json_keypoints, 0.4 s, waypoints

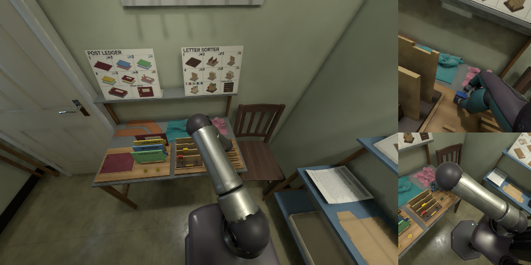R 636 26 66, 25 34 -91, 96 1 27, 2, tips 15 35 125, 16 59 126, 6 44 70, -9 40 62, -21 39 55. Base. Camera 22 147 867, 66 -6 -75, -9 -100 0
{"arm": {"points": [606.4, -15.1, 174.5, 625.8, 25.7, 62.8, 646.9, 25.8, 68.6], "thumb": [15.1, 34.5, 124.8], "index": [15.7, 58.6, 126.0], "middle": [6.3, 44.1, 70.2], "ring": [-9.4, 40.4, 61.7], "little": [-20.7, 39.4, 55.5]}, "base": [0.0, 0.0, 0.000]}

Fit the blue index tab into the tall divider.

{"arm": {"points": [606.9, -15.1, 244.6, 626.2, 25.7, 132.9, 645.5, 25.7, 138.1], "thumb": [15.1, 43.1, 122.4], "index": [17.0, 50.5, 123.8], "middle": [6.3, 44.2, 65.4], "ring": [-10.4, 40.4, 58.7], "little": [-21.1, 40.0, 53.2]}}
